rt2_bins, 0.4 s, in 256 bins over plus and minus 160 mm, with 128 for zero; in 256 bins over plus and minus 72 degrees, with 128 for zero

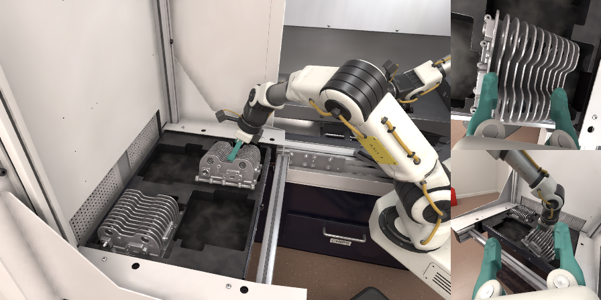R 347 102 1157, 22 97 -9, 89 -16 42, 72. L 527 328 982, 29 24 -93, 66 -75 0, 72. Camera -132 776 1564, 68 -43 -59, -53 -85 0

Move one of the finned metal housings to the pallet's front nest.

0 129 128 128 128 128 128 0 126 129 144 140 128 109 143
